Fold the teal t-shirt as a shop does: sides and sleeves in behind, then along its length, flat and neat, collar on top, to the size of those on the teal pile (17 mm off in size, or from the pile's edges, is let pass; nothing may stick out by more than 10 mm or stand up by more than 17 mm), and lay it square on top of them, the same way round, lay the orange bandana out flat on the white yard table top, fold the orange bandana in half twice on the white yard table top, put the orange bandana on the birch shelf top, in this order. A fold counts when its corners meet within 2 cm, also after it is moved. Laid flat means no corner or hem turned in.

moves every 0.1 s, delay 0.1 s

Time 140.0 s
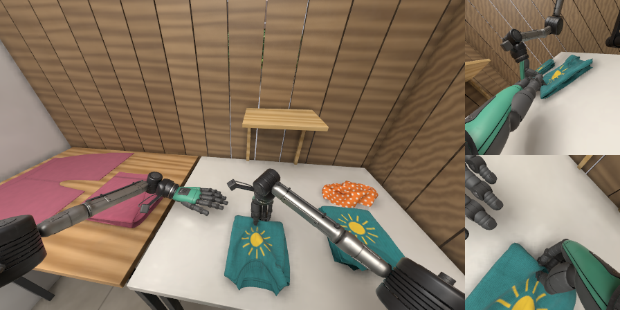C532 R520624338494592462513539591000t517544622i525556624m503553624r487551622l472553609e576579270 L470621344546588493413547513030t555396575i527356597m504347602r482356597l460377585e399562281

R500481497502500499500
R499478496503500499500t504530483m502490495r500499500
R499477495503500500500i496481491l500499500
R499477494502500500500
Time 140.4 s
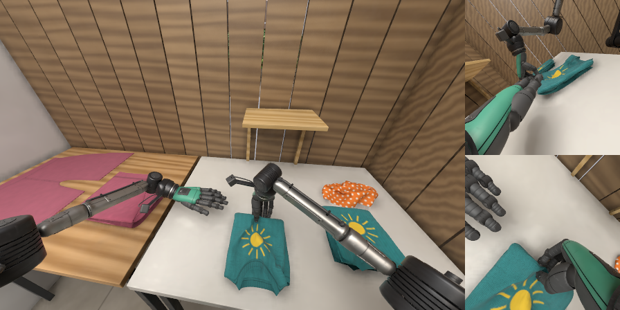C532 R520616337495594465514535593000t516544622i524556625m504553625r487550622l472552609e577577270 L470621344546588493413547513030t555396575i527356597m504347602r482356597l460377585e399562281

R500477493502500500500i495481492m500489495
R499477493502500499500i491484493
R499481494502500499500i493483492
R499485495502500500500i500478490r500499500
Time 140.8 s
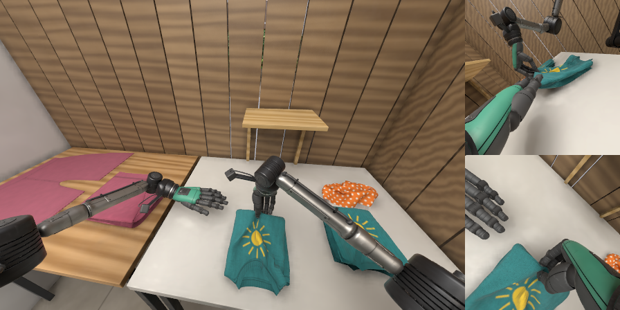C532 R519607334496595468514532594000t514545622i518557625m503554625r487550622l472551609e579576270 L470621344546588493413547513030t555396575i527356597m504347602r482356597l460377585e399562281

R500491496
R500496498500500500500
Rt505530483m502488495
Rl500499500
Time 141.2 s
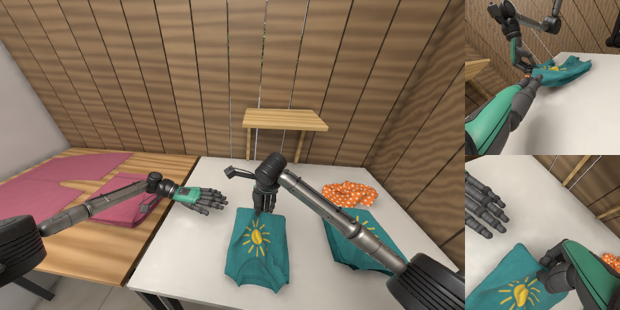C532 R519604333496595469514531594000t515545622i520558626m503553625r487549622l472551609e580576271 L470621344546588493413547513030t555396575i527356597m504347602r482356597l460377585e399562281

Rm502488494
hold
Rr500499500
hold
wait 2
